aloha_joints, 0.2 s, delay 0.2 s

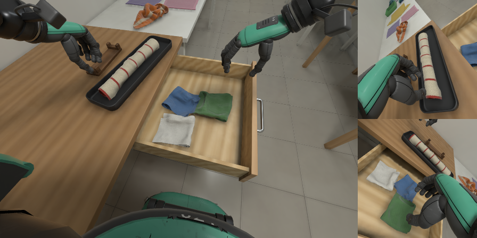R joints 77 42 -55 97 98 -79 -35, 503 -80 988, 1 3 -100, 10 99 3, 54, tips 15 12 124, 21 81 125, 4 81 125, -12 82 121, -27 83 109. L joints 54 105 -38 134 77 -55 43, 436 332 1010, 8 -1 -100, -100 0 -8, 26, tips 15 -26 124, 21 -68 125, 4 -67 125, -13 -68 122, -28 -70 109. Torso joints 223. Base. Head 11 49. Camera 139 16 1260, 53 13 -84, 20 -98 -3
[0.940, 1.828, -0.658, 2.340, 1.342, -0.969, 0.744, 0.27, 0.015, -0.026, 0.124, 0.021, -0.068, 0.125, 0.004, -0.067, 0.125, -0.013, -0.068, 0.122, -0.028, -0.070, 0.109, 1.343, 0.741, -0.968, 1.699, 1.711, -1.372, -0.606, 0.57, 0.015, 0.012, 0.124, 0.021, 0.081, 0.125, 0.004, 0.081, 0.125, -0.012, 0.082, 0.121, -0.027, 0.083, 0.109, 0.223, 0.000, 0.000, 0.000, 0.200, 0.850]

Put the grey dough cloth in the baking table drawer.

[0.940, 1.829, -0.660, 2.339, 1.343, -0.967, 0.743, 0.27, 0.015, -0.026, 0.125, 0.021, -0.068, 0.125, 0.004, -0.067, 0.125, -0.013, -0.068, 0.122, -0.027, -0.070, 0.109, 1.343, 0.740, -0.968, 1.699, 1.710, -1.372, -0.605, 0.56, 0.015, 0.012, 0.124, 0.021, 0.082, 0.125, 0.004, 0.081, 0.125, -0.012, 0.081, 0.121, -0.027, 0.084, 0.109, 0.223, 0.000, 0.000, 0.021, 0.200, 0.850]
